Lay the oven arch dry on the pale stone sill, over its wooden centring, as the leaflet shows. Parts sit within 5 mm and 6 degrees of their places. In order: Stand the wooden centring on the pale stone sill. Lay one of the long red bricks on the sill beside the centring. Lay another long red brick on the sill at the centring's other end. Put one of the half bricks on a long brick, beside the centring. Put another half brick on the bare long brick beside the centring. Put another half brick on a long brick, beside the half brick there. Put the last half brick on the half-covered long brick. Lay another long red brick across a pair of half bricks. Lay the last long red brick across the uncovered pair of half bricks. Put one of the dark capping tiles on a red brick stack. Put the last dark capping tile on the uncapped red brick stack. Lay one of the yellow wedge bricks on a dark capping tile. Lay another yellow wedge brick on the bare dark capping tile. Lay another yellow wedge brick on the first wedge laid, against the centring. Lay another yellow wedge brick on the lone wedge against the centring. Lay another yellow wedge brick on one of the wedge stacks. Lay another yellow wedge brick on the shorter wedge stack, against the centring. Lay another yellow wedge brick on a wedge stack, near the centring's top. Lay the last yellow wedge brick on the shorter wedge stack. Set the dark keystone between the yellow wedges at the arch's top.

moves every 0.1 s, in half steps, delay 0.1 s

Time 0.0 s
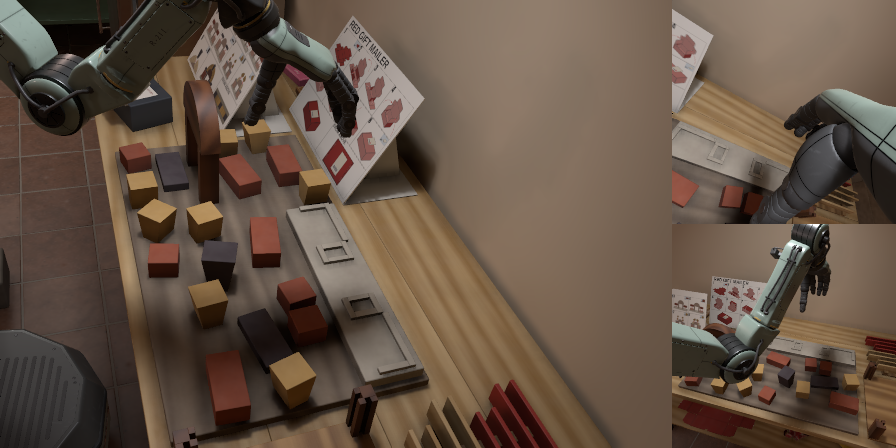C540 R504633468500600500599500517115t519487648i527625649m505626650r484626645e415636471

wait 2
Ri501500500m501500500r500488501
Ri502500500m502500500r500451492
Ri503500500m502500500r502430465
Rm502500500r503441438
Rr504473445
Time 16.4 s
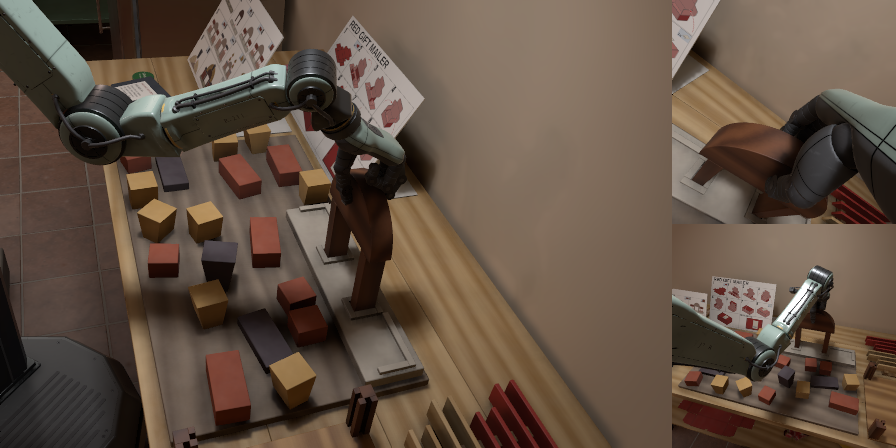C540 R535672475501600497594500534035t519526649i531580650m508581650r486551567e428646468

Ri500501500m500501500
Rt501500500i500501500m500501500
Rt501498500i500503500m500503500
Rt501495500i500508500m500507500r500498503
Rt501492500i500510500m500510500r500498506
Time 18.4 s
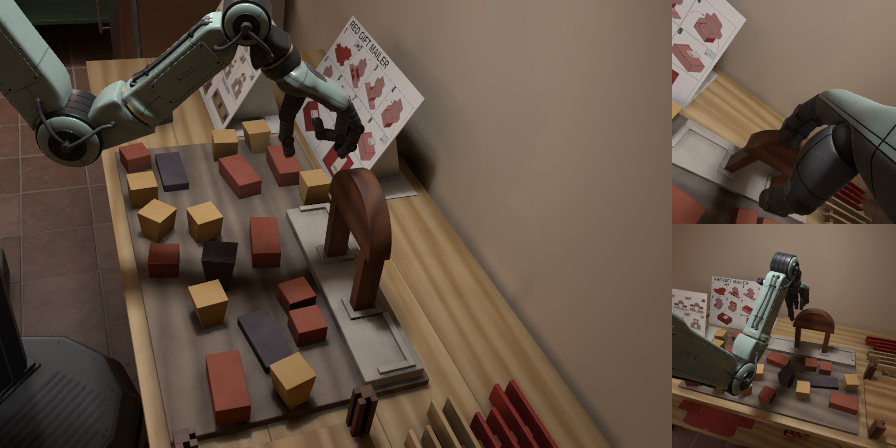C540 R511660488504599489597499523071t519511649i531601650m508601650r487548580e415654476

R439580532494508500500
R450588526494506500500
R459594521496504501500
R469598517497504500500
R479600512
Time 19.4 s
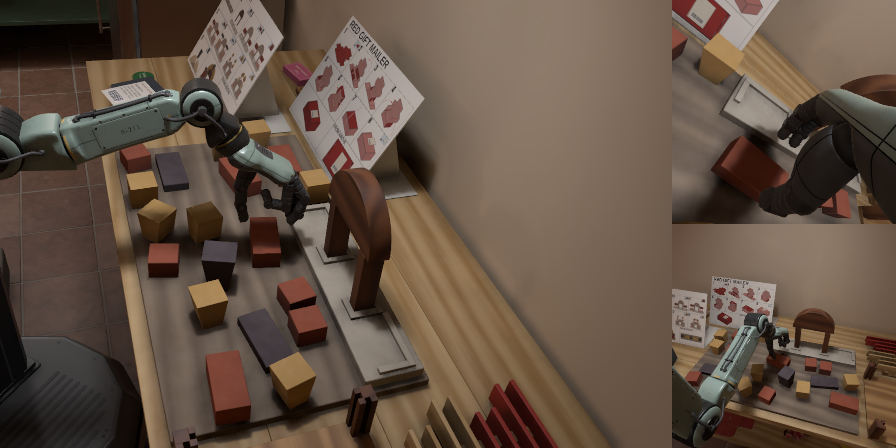C540 R494706496503598483599500516071t519511649i531601650m508601650r487548580e381664475

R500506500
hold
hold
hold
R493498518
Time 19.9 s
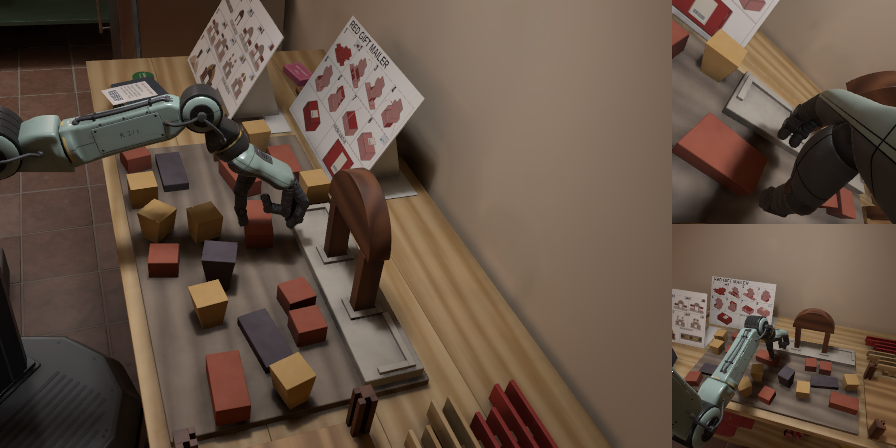C540 R494708496503598483599500516071t519511649i531601650m508601650r487548580e381664475

R487498535
R485498539
R488498534
R494500520
R498500507
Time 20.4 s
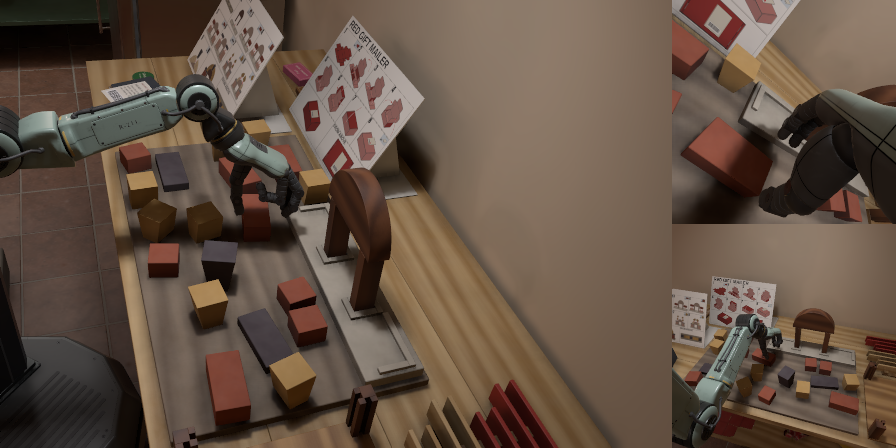C540 R491708504503598483599500516071t519511649i531601650m508601650r487548580e380664476

hold
hold
R497500511
R493500524
R488500534
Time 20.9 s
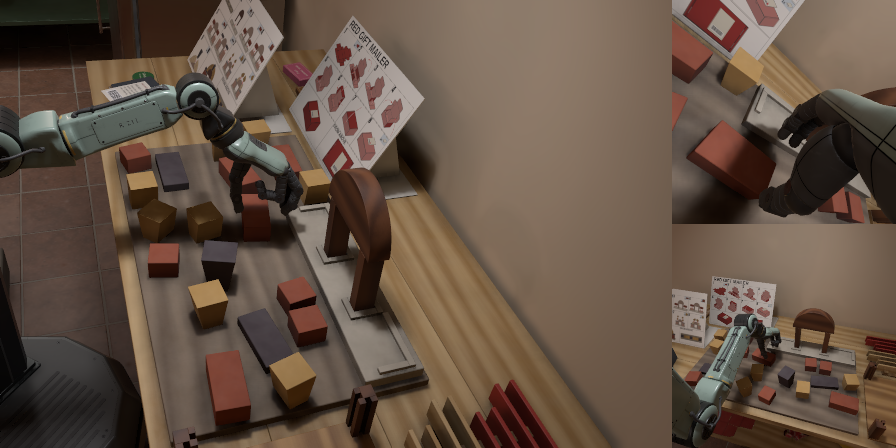C540 R490708506503598483599500516071t519511649i531601650m508601650r487548580e380664476

R487500538500502500500
R488500531
R491500523
R497500511
hold
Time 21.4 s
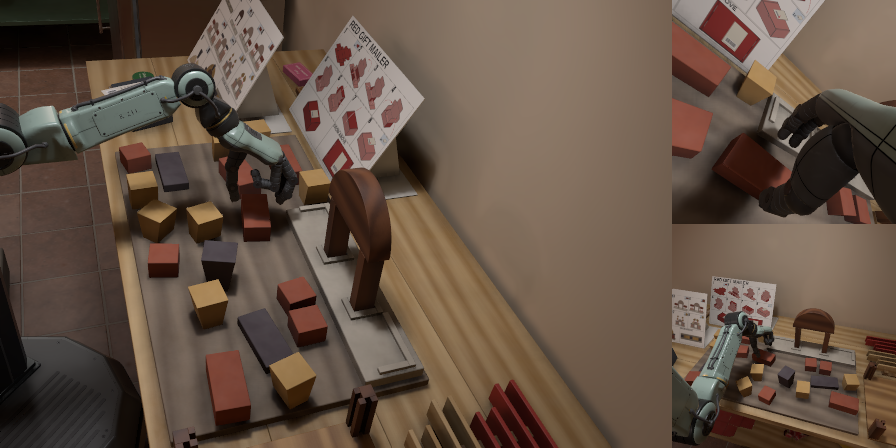C540 R487708514503598483599500515071t519511649i531601650m508601650r487548580e380664478

R500500500
hold
R500502500
R500512500
R499526499
R499540499
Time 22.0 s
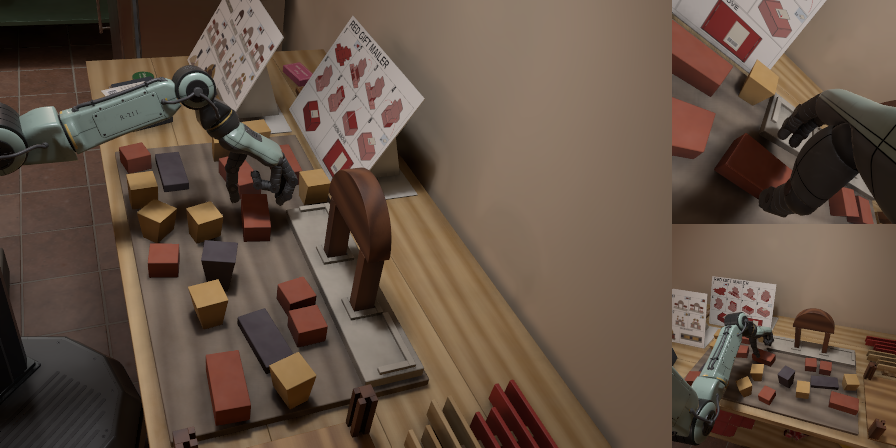C540 R487710515503598483599500515071t519511649i531601650m508601650r487548580e380664478

R499546499t500502500i500499500m500498500
R500538500t500505500i500496500m500495500
R500526500t500505500m500495500
R500514500t500504500i500495500m500495500
Rt500504500i500495500m500495500
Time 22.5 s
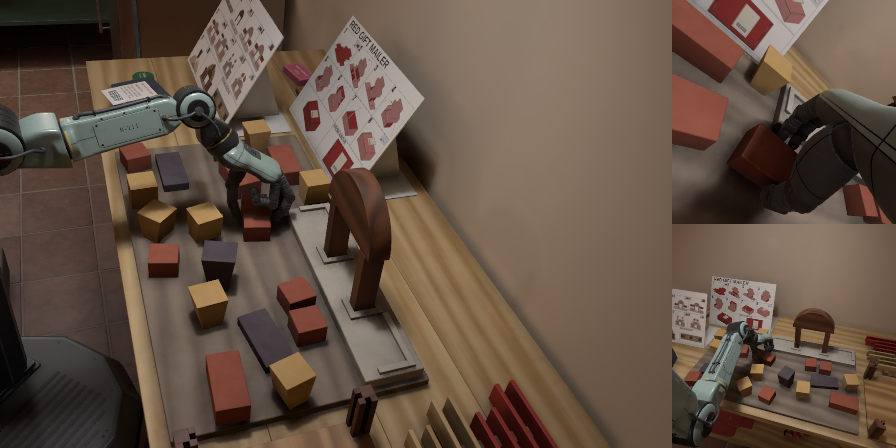C540 R487719514503598483599500515063t520515649i531598650m508597650r487548580e379664477

Ri500495500m500495500
Rt500504500i500495500m500495500
Rt500504500i500494500m500495500
Rt500504500i500494500m500495500
Rt500500499i500499500m500499500
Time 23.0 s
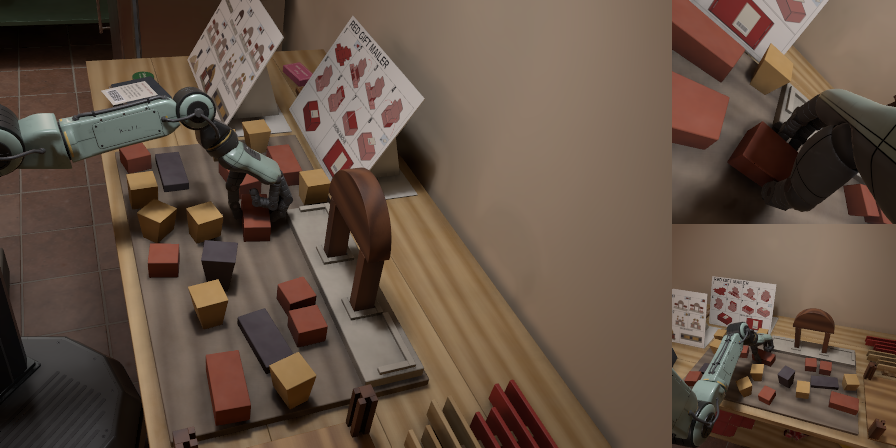C540 R487720514503598483599500515052t520519649i531590650m508590650r487548580e379664477

Rt500511498i499495499m500495498r500500498
R500496500t501522496i499491498m500491497r500500496
R501482496t502530494i499487497m499487496
R504464487500498500500i499487497r500500496
R513454462t502529494i499485497m499486496r500500497
R522452434503496500500r500500497
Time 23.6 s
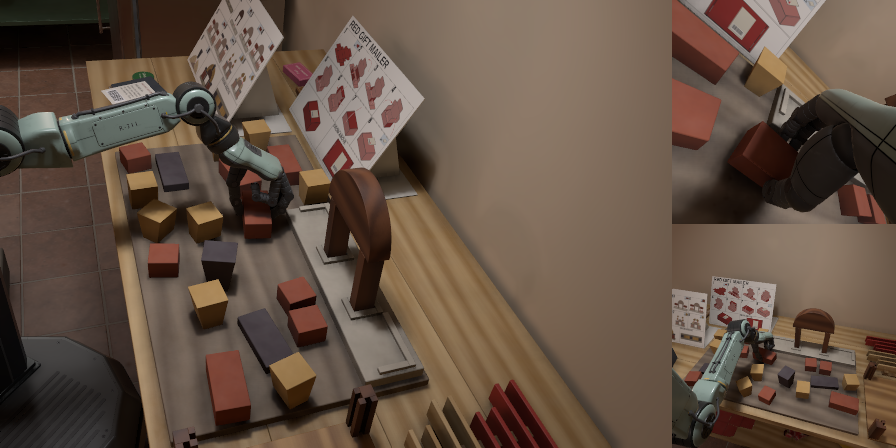C540 R488715512503598483599500516049t520521649i531589650m508589650r487548575e379665477

R528460417r500501497
R531470408501496501500
R531476406501494501500r500501497
R532478404501494499500
R532478404501496499500r500501497
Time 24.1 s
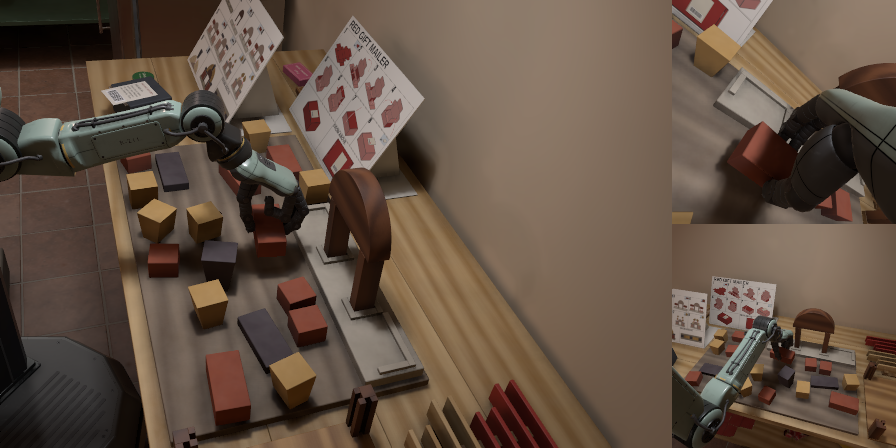C540 R496707488503599486598500521049t520521649i531589650m508589650r487550570e381664474

R531476406501496501500
R530476404501496501500
R531478406500496500500r500501499
R534478406500496500500
R534478406500496500500
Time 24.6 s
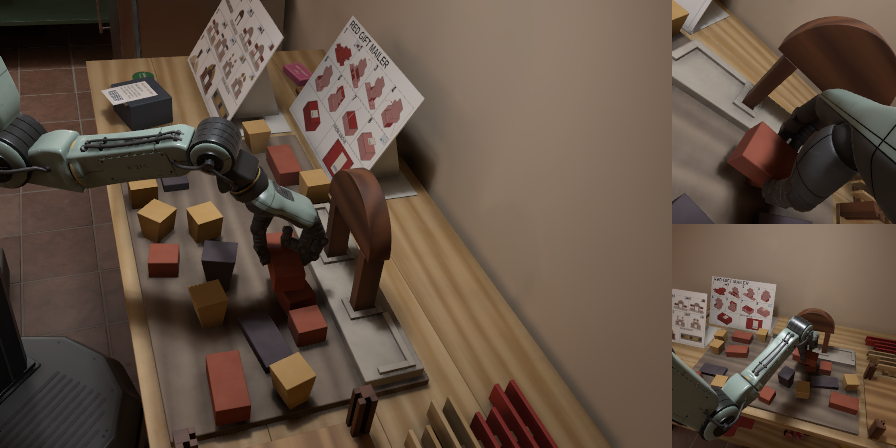C540 R505701462503599488597500525049t520521649i531589650m508589650r487551568e391663469

R538480407501496499500
R542482409503494500500
R548484412501494501500
R556488417501496501500
R565496432500496500500
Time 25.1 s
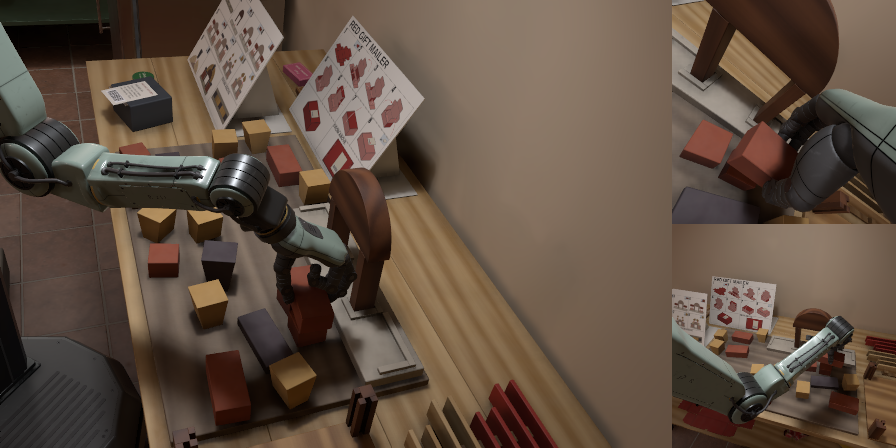C540 R517698436503599490595500530048t520521649i531589650m508589650r487551568e407657459

R571502447501496499500
R574512476501496499500
R575522502
R573528526
R567530541499500499500
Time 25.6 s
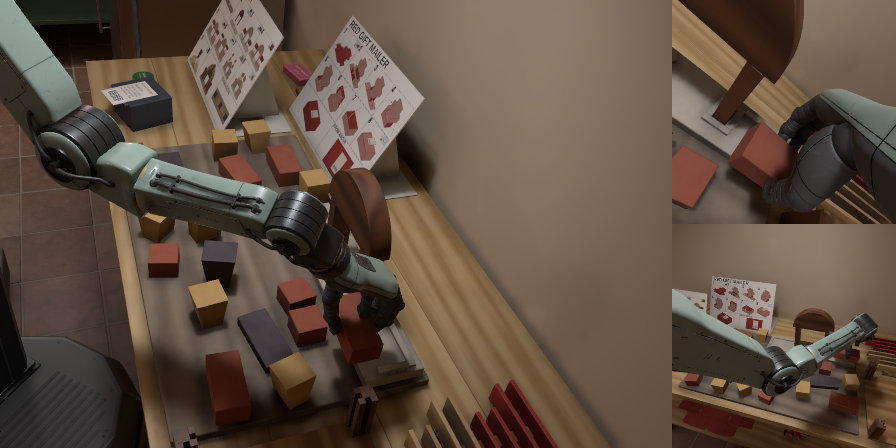C540 R537702428502600492594500534048t520521649i531589650m508589650r487551568e427644449

R553526546
R536520537
R521510524
R508502514
hold
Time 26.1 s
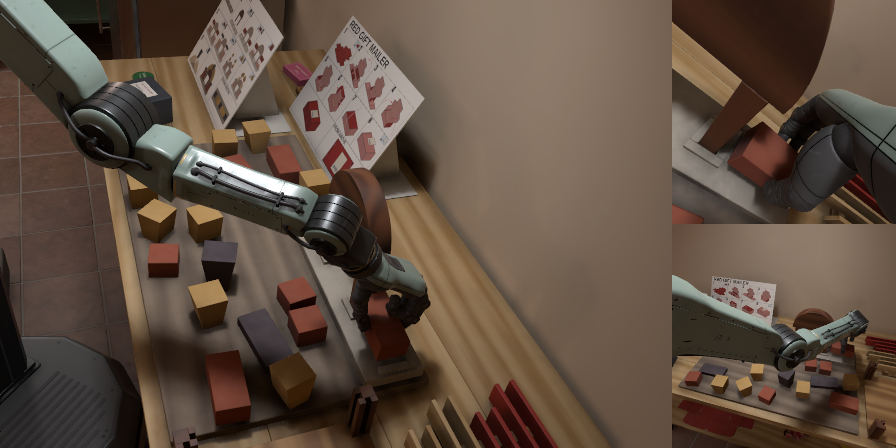C540 R548708437502600492594501534048t520521649i531589650m508589650r487551568e439634451

hold
R499506501501498501500
R497514500
R499516499
R499514499
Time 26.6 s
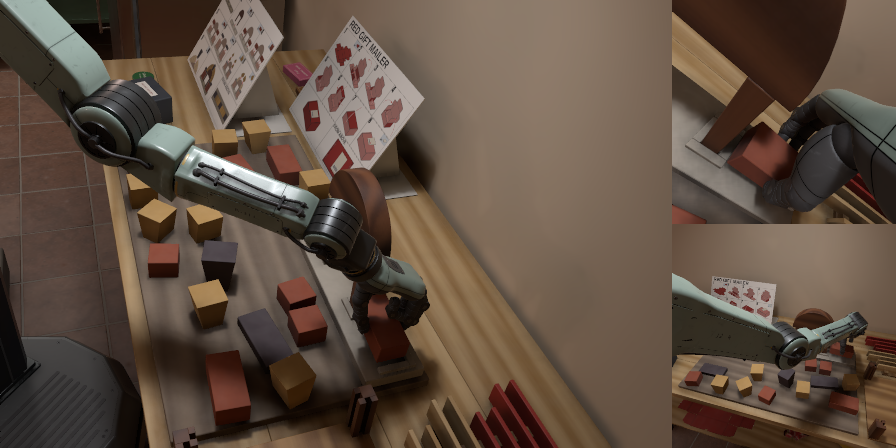C540 R548711437502600492594501534048t520521649i531588650m508589650r487551568e440633450

R501506496497500500500
R501504496496500499500
R501504501490500496500
R498506507486500494500
R500504506490500496500
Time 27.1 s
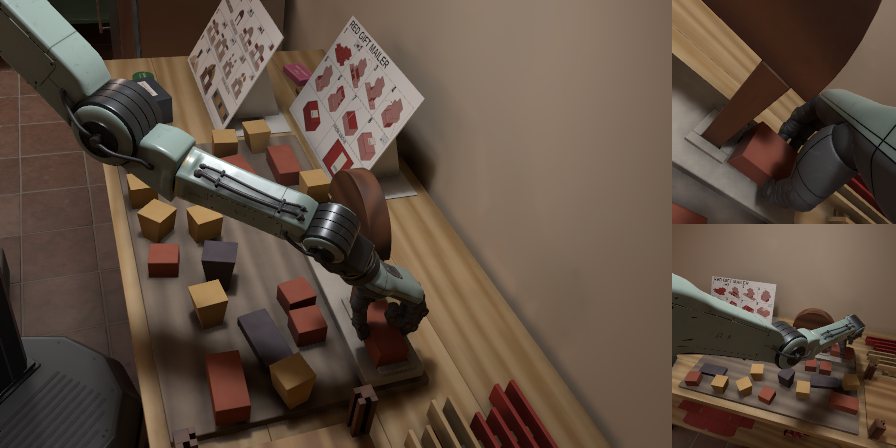C540 R548714436504599487594501534048t520521649i531589650m508589650r487551568e440633451

R501502504
hold
hold
hold
R500504500t500515498i499493499m500493499
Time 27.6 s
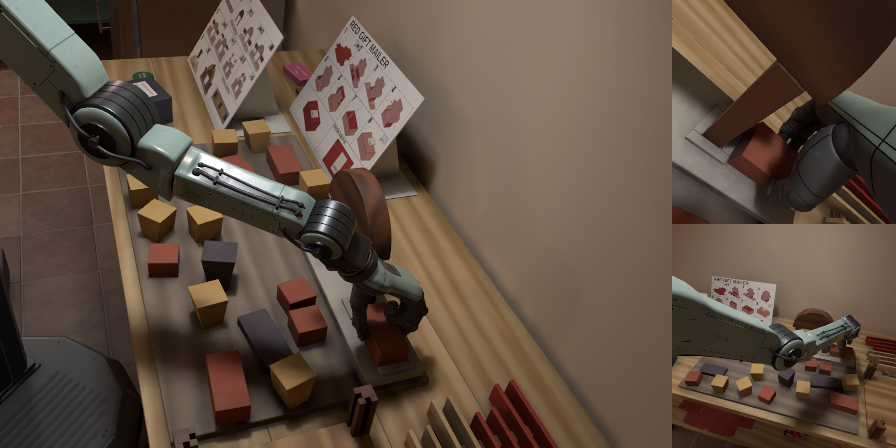C540 R549714437505599484594501534048t520521649i531588650m508589650r487551568e439634453

Rt501500500i500499500m500499500
Rt500499500i500501500m500501500
hold
Rt500500499i500501500m500501500
Rt500499500i500501500m500501500
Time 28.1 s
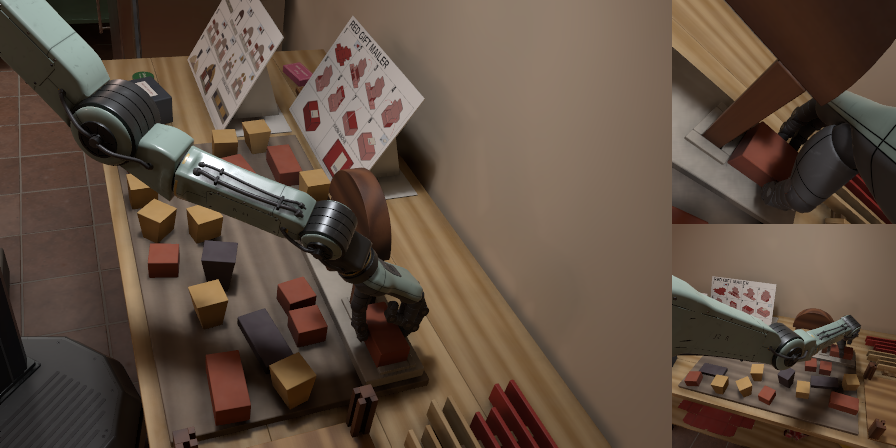C540 R549715437505599484594501534053t520518649i531590650m508590650r487551568e439634453

Rt500496500i500505500m500505500r500500501
Rt500493500i500510500m500510500r500498506
R500500500i500510500m500510500r500499506
Ri500505500m500505500r500499507
Rr500499506
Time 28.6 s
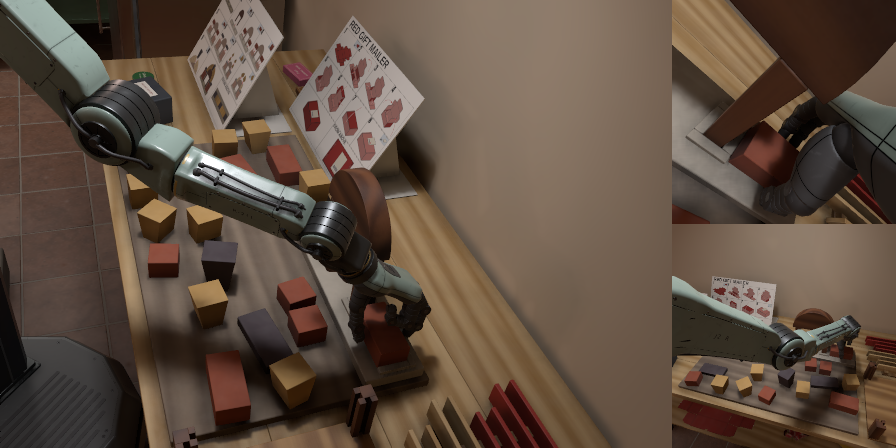C540 R549715437505599484594501534069t520512648i531601650m508601650r487550573e439634453

R500496500r500498505
R503482492r500499503
R507464479
R512442466r500500501
R512424461t500499500i500501500m500501500
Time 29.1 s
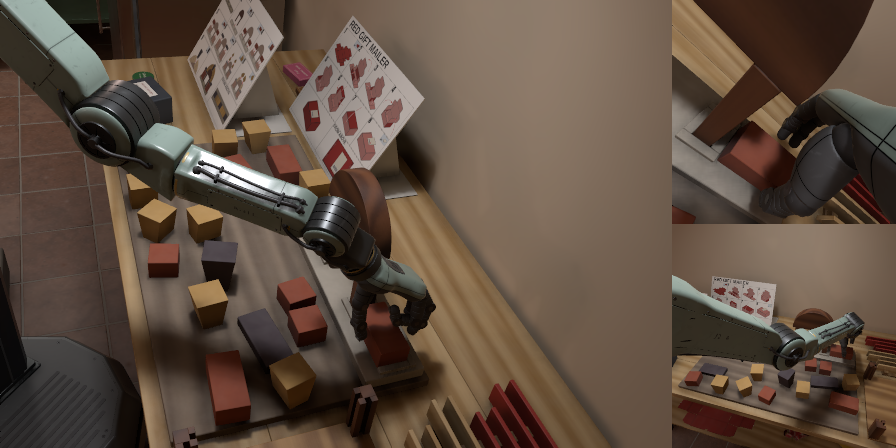C540 R550709434505599484594501534070t520511648i531601650m508601650r487548579e439634452

R502412462
R488410470501498499500
R470424487503498494500
R456442504503498494500
R450454515503496494500
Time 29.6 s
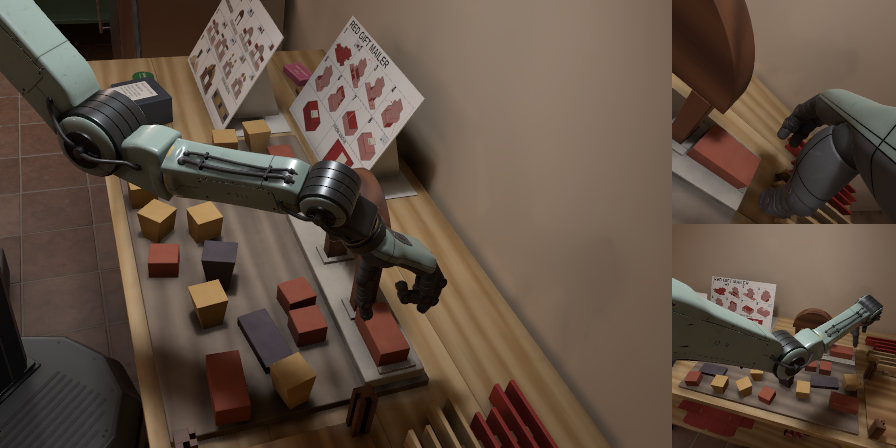C540 R547687427509599485594497535072t520510648i531601650m508601650r487548580e436636448

R443460525503496492500
R434468533504496493500
R425474540504494493500
R416476548504494490500
R410482554506494489500
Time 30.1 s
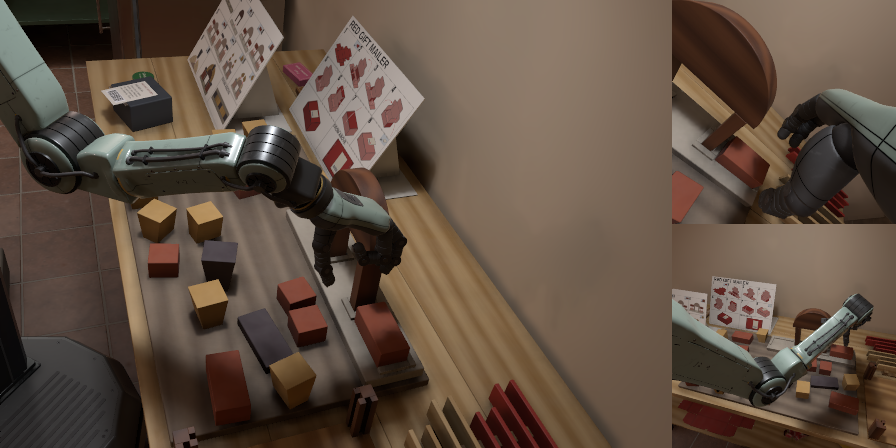C540 R529677435518598488591488539072t520510648i531601650m508602650r487548580e419649453

R409488558507494490500
R411492561506494492500
R414494564506494492500
R418498568504494493500
R421500574504494496500
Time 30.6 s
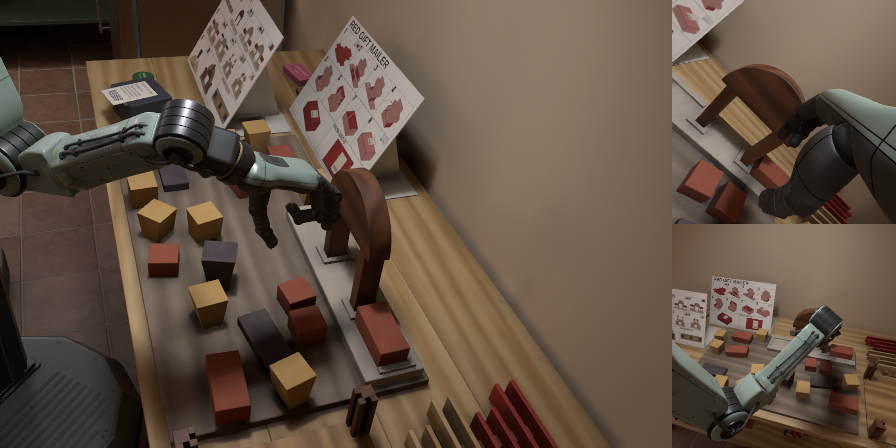C540 R505673451529596494587476543072t520510648i531601650m508602650r487548580e394661463

R425500578504494496500
R431502581503496497500
R438506585501496499500
R445508590501494501500
R452510594
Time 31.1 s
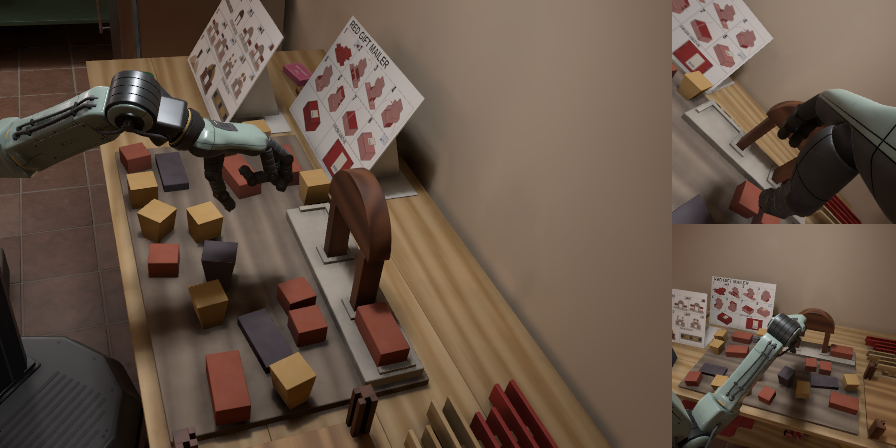C540 R487673474532595496585473546072t520510648i531601650m508602650r487548580e371665472

R461514597500496503500
R469516597498496507500
R477518597497496508500
R486520597497496508500
R492522597497498508500
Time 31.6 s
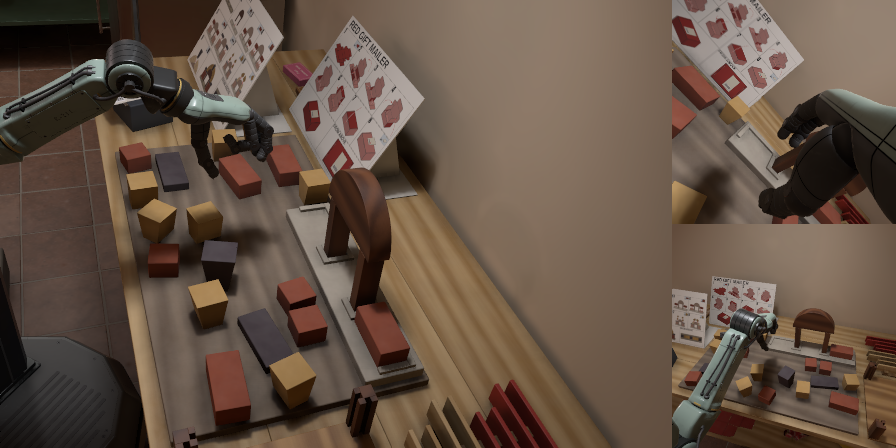C540 R477677500527596495584479549072t520510648i531601650m508602650r487548580e362665471

R496522599496498510500
R499524602496498513500
R499528602496498513500
R499532602494498511500
R499540596494498511500
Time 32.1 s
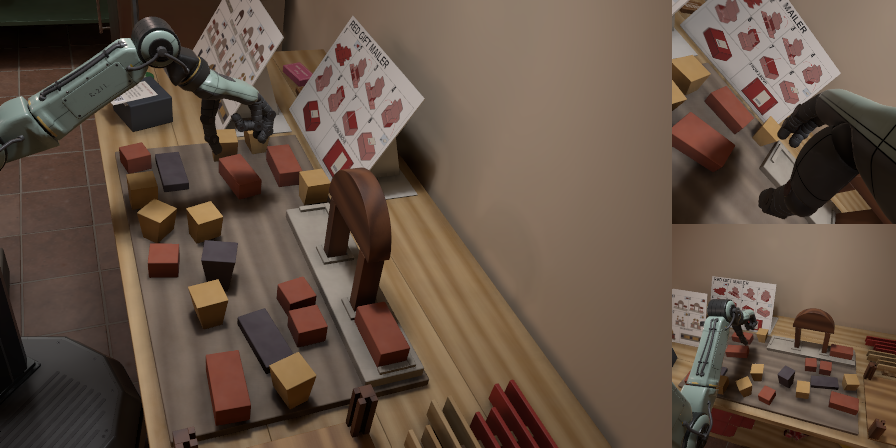C540 R476685528517598489586490551072t520510648i531601650m508602650r487548580e373665474

R497550589496498510500
R499562576497498508500
R499572554498498507500
R500572531
R500556511
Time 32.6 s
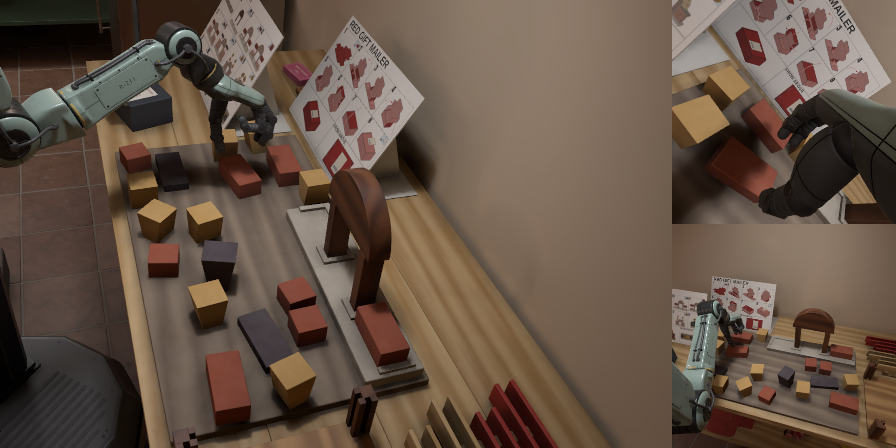C540 R475701548509598485585500552072t520510648i531601650m508602650r487548580e382664483

R500536500
R500516497
R500504497500500500500
hold
R500500500
R500506500
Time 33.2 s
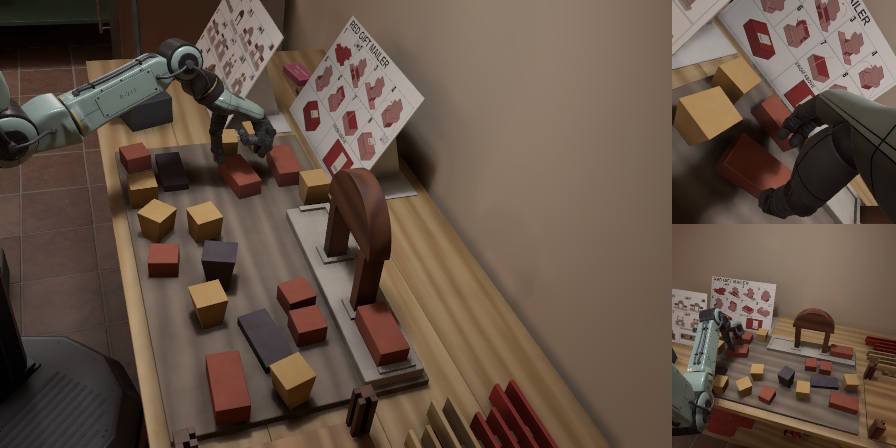C540 R475708549509598485585500552072t520510648i531601650m508602650r487548580e381664483

R500518500
R501530499
R501540499
R500544500t500504500i500498500m500497500
R499536499t500506500i500495500m500495500
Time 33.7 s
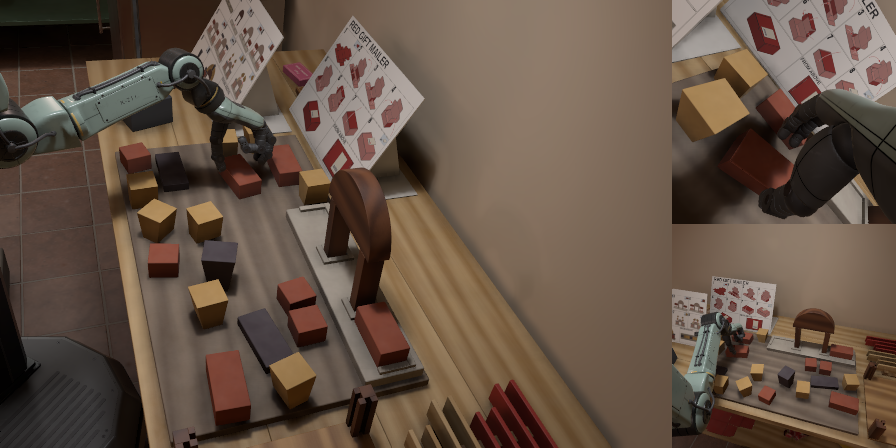C540 R475714549509598485585500552072t520510648i531601650m508602650r487548580e381664483

R499524499m500495500
Rt500505500i500495500m500495500
Rt500504500i500495500m500495500
Rt500504500i500495500m500495500
Rt499504500i500495500m500495500
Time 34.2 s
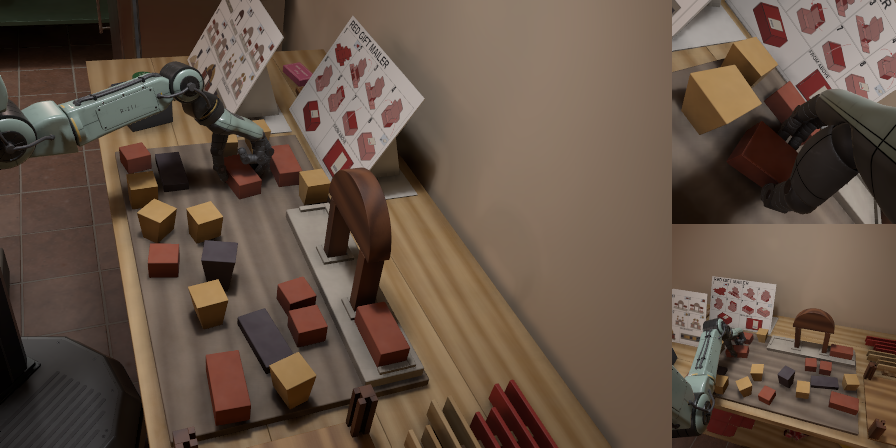C540 R475720549509598485585500552058t520518648i531595650m508594650r487548580e381664482

Rt499499500i500494500m500495500
Ri500494500m500499500
Rt500504500i499498500m500498500
Rt501516498i499495499m500494498r500501497
R499494499t502527495i499490497m500489496r500500496
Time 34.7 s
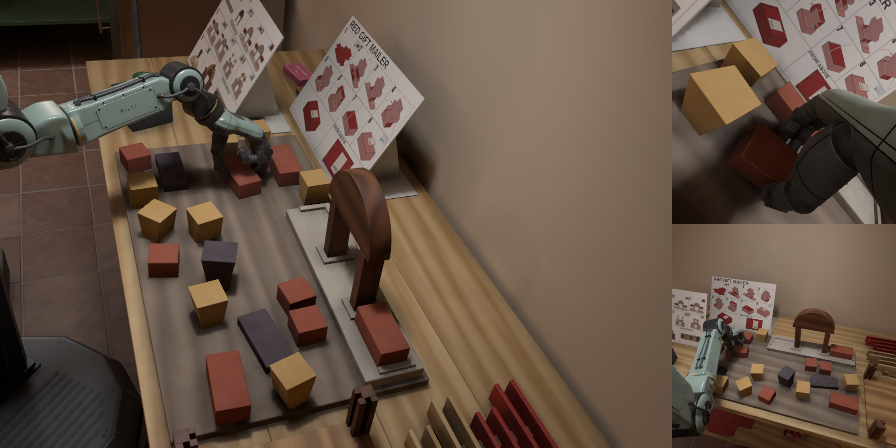C540 R475719549509598485585500552052t519518649i531589650m508590650r487548580e381664482

R503478497t503529494i499488497m499487496
R513460487500502500500t502529494i498485497m499485496r500500497
R527452468499506499500r500500497
R540452447496508499500r500500497
R550460434496510499500i499486497m500486496r500501497
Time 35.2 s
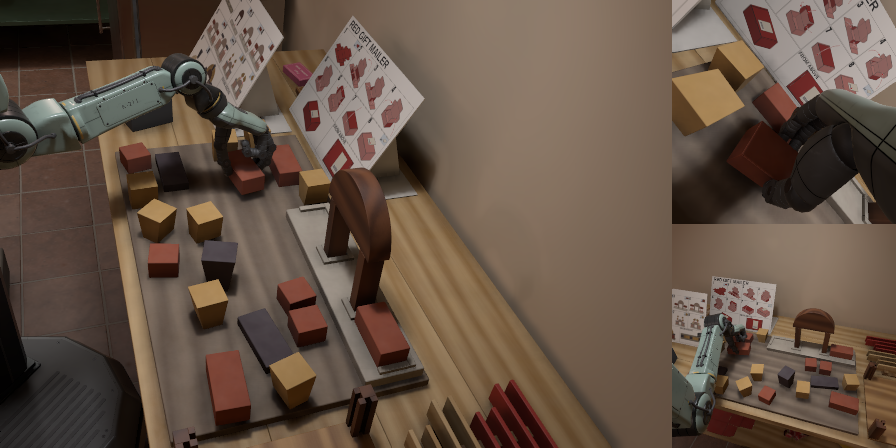C540 R478713545509598485586500550049t520521649i530589650m508589650r487549574e381664482

R558468427496512499500r500501497
R559474426496512499500
R560476427496510499500r500501497
R563480430494510497500
R569484433494510497500
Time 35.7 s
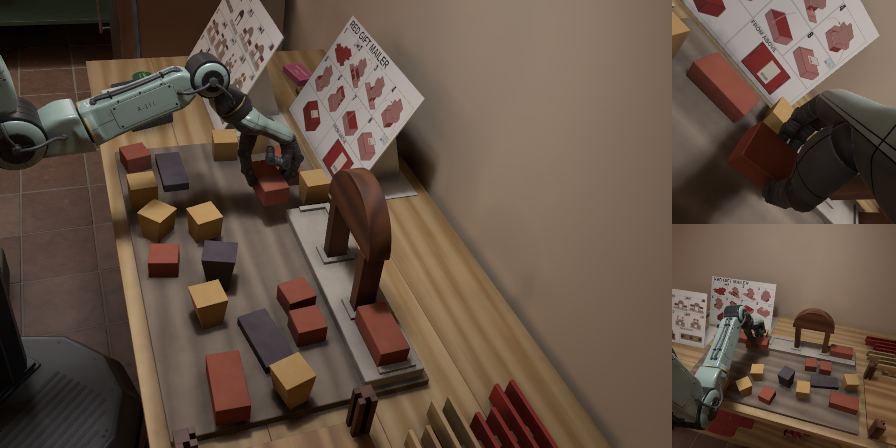C540 R493705525508598480591501542049t520521649i531589650m508589650r487550570e388663482

R576492440496510499500r500502498
R580502453496508499500
R577512470
R565518484499502499500
R545514495
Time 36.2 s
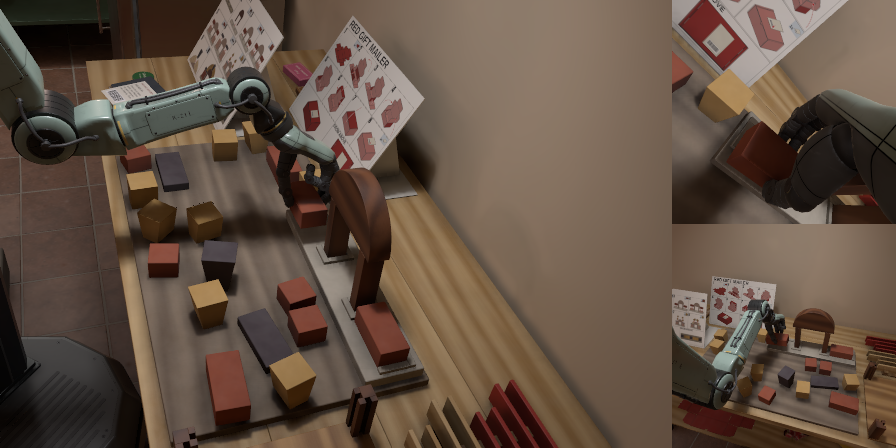C540 R514705511507597476594502535049t520521649i531589650m508589650r487552567e402659483

R528508500
R511502503
hold
hold
hold
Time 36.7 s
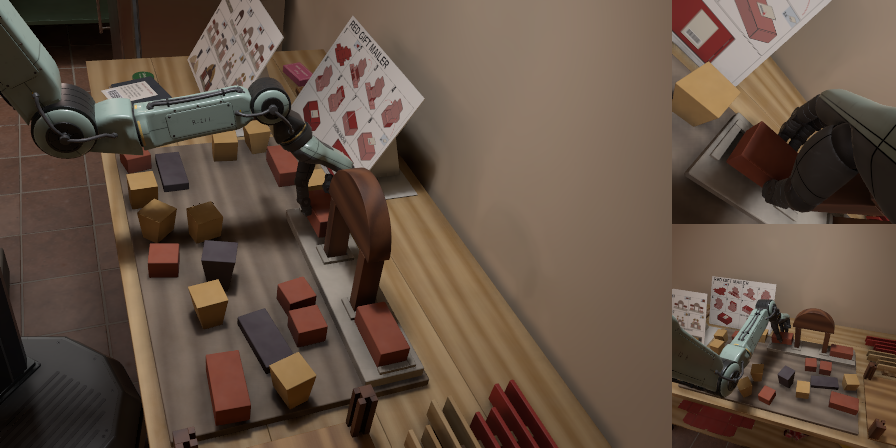C540 R521708510507597476594502534048t520521649i531589650m508589650r487552567e408656484

hold
R500504500
R500512500497500500500
R499514501
R499512504500500500500
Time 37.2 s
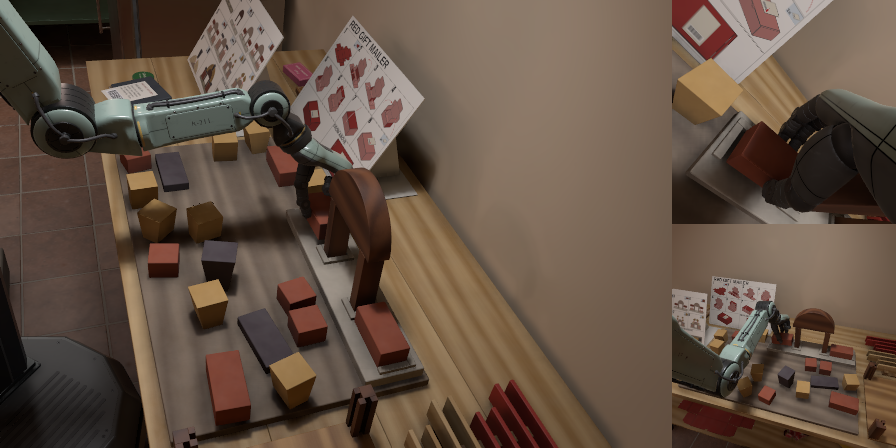C540 R521710510507597475594502534048t520521649i531589650m508589650r487552567e408656484

R499508504503500500500
R499504504504500501500
R499504499510500504500
R501504496514500506500
R503504497510500504500
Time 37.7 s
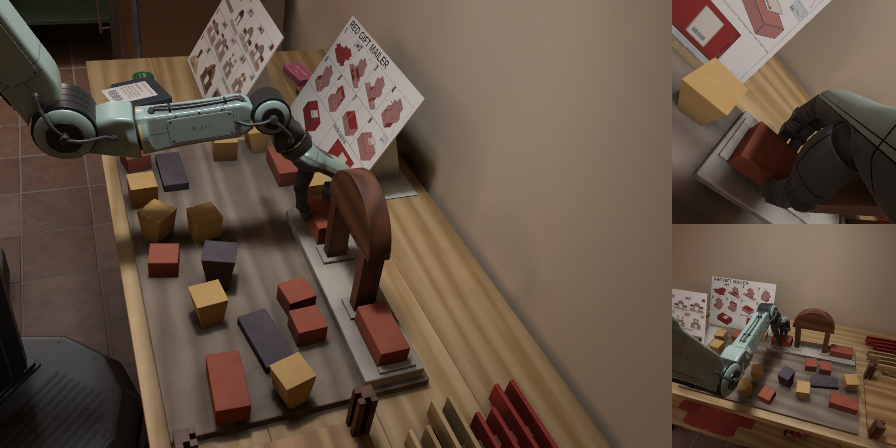C540 R521713510505598480594502534049t520521649i531588650m508589650r487552567e409656484

R504502499
hold
hold
R500502500t500522496i499490498m499490497
R500504500t500508499i500497499m500496499
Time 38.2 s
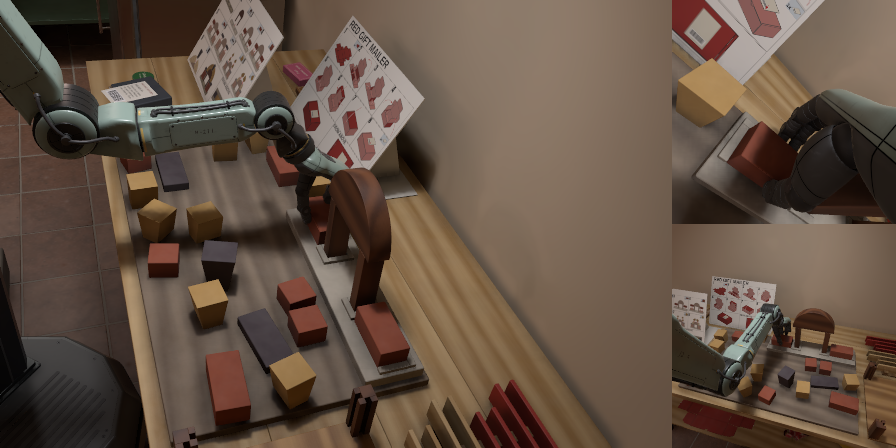C540 R522714510504598483594502534049t520521649i531588650m508589650r487552567e410656483

Rt500499500i500501500m500501500
hold
Ri500501500m500501500
Rt501500500i500501500m500501500
Rt500498500i500503500m500503500
Rt500494500i500507500m500507500r500498504
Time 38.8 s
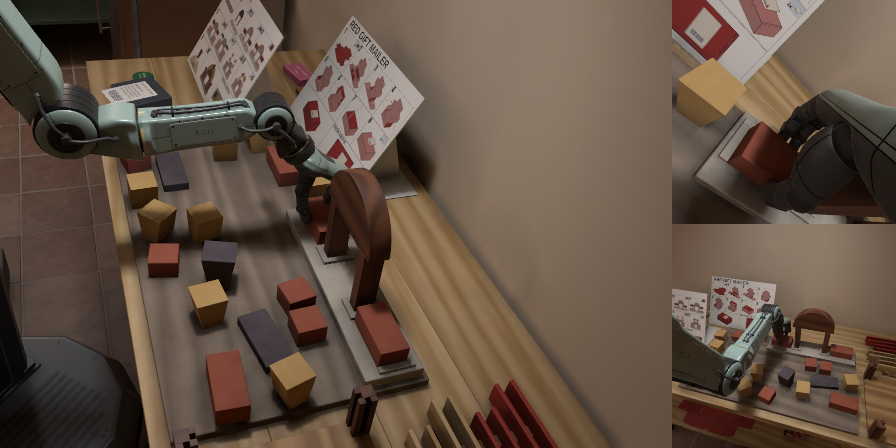C540 R522714510504598483594502534053t520518649i531591650m508591650r487552567e410656483

Rt500492500i500510500m500510500r500498506
Rt500495500r500499506
Rr500499507
R499496501m500501500r500499506
R496482510r500498505
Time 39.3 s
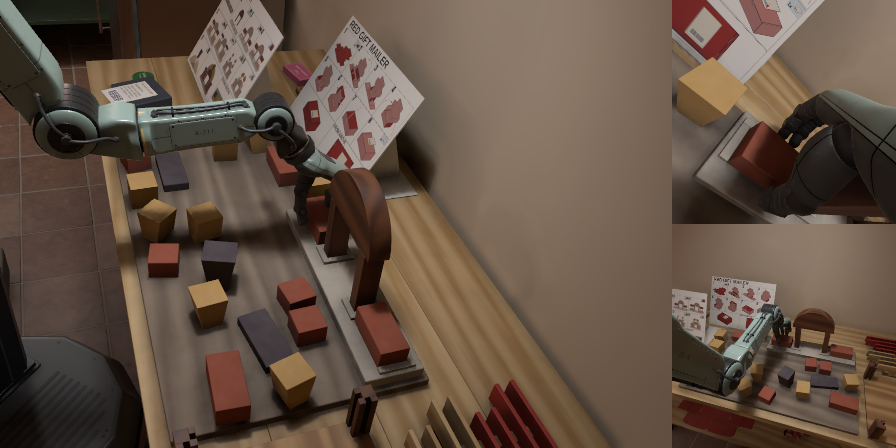C540 R522714510504598483594502534071t520511649i531601650m508601650r487550576e410656483

R490466518
R477446525499500499500
R460434522494502497500t500502500i500498500m500498500r500500501
R435444505489506497500t500501500i500499500m500499500
R415462482485508496500t500508500i500496500m500496500r500500499
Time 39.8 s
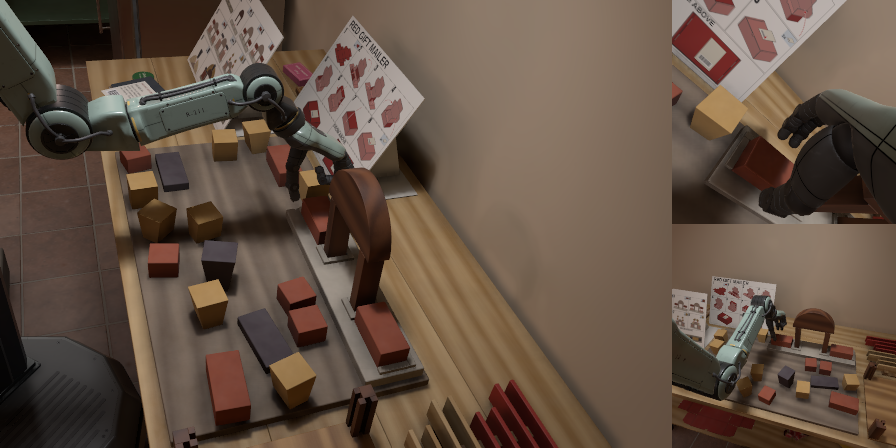C540 R515702515506598480594501533069t520512649i531600650m508600650r487548580e406657484

R407480465483508494500t500501500i500498500m500499500r500501500
R406494455482508496500t500501500m500499500r500500501
R406504449480510497500t500509499i499494500m500494499r500500499
R410508448480510497500t500501500i500499500m500499500r500499500
R410510448480508497500
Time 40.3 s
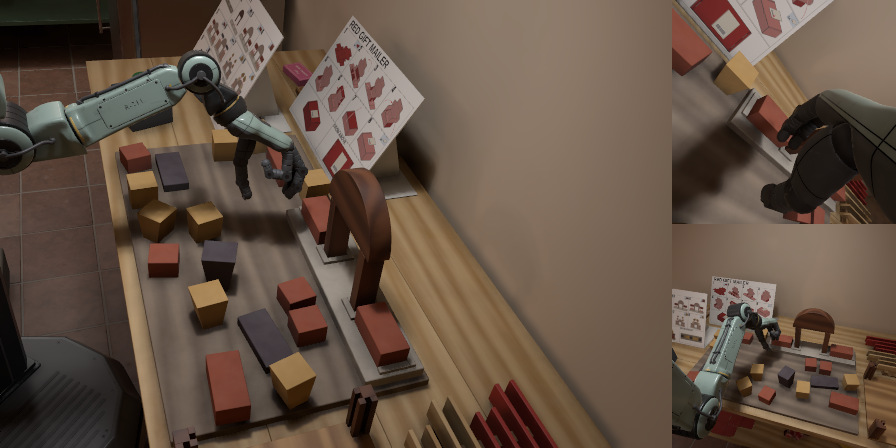C540 R490698504509593465597500525057t520519648i530595650m508595649r487548579e383664479

R409510446480508497500r500500501
R409510446480510497500
R409510446480510497500
R410510448479508498500
R412510449479508498500
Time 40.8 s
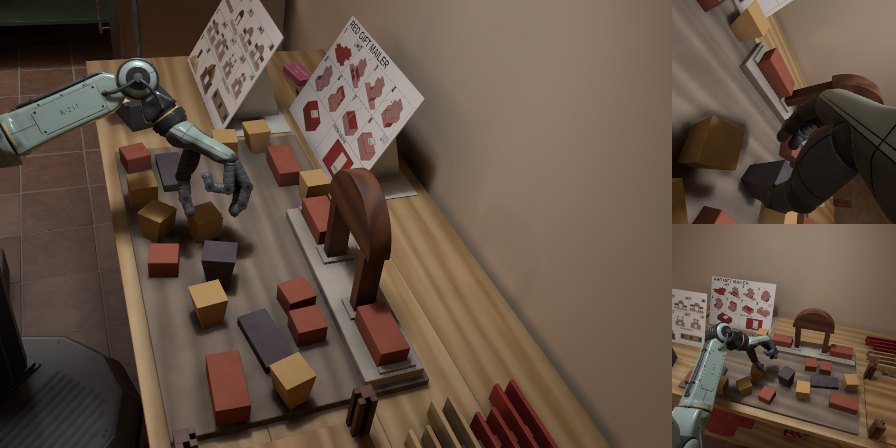C540 R465700489509585448598500517062t519516649i531596650m508597650r487548580e360665468

R419516451480508497500
R430522457484508498500
R454528473490506501500
R480532488493502501500
R494522497
